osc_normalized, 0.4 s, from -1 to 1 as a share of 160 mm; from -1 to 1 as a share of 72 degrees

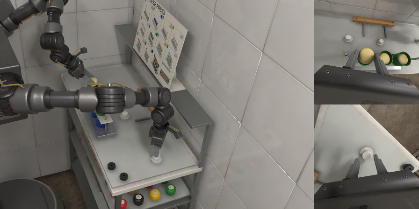R 607 -477 75, 0 0 -100, -70 -72 0, 41. L 473 -15 192, 66 -17 -74, -25 -97 0, 46. Base. Camera -50 -1458 1219, 43 67 -60, 88 -47 9

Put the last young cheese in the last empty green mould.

[0.004, 0.005, -0.177, 0.000, 0.000, 0.000, 0.25, 0.004, 0.000, -0.134, 0.000, 0.000, 0.000, 0.20, 0.000, 0.000, 0.000]
